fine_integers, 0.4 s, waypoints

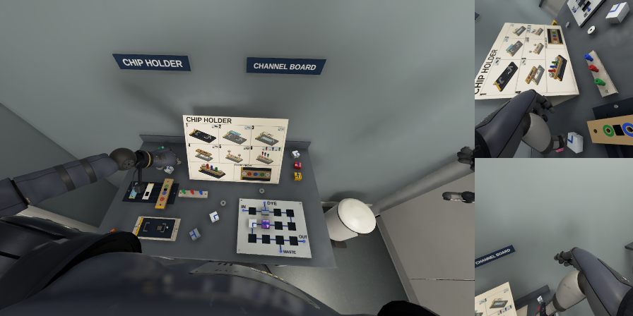R 377 -392 411, 51 72 -47, 86 -47 22, 96, tips 15 -12 123, 21 106 124, 4 106 125, -13 107 122, -28 104 102. L 447 383 85, 33 23 -92, -54 84 2, 28, tips 15 -17 124, 15 -77 125, 6 -43 74, -10 -41 66, -21 -39 60. Base. Head 12 54. Camera 121 15 698, 57 12 -81, 21 -98 0
37739,-39216,41096,-20051,-13726,-13679,9600,1493,-1204,12306,2112,10563,12424,394,10632,12533,-1255,10667,12163,-2815,10435,10223,44675,38299,8509,-7684,26362,1840,2843,1471,-1655,12404,1473,-7690,12535,621,-4308,7409,-973,-4071,6584,-2147,-3916,5961,0,0,0,2098,9509

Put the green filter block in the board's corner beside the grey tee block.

37743,-39222,41090,-20052,-13729,-13675,9600,1492,-1200,12307,2112,10562,12425,393,10631,12533,-1256,10666,12164,-2816,10434,10224,55185,50461,7521,-9482,25315,2315,2804,1480,-1693,12404,1469,-7614,12532,630,-4342,7349,-975,-4077,6560,-2127,-3919,5971,-2,1,0,2092,9489
